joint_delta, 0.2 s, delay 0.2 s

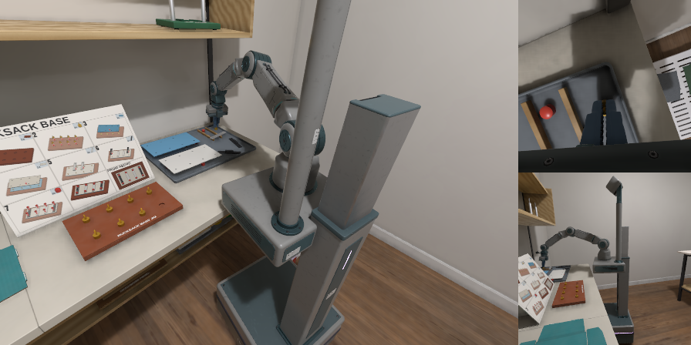R joints 13 64 13 61 -15 45 7, 770 -78 35, 21 -1 -98, -10 -100 -1, 3. Torso joints 553. Base. Camera -375 513 593, 64 -53 -56, -59 -80 8

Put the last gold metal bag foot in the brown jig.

R490420498585506495523497 B500500500
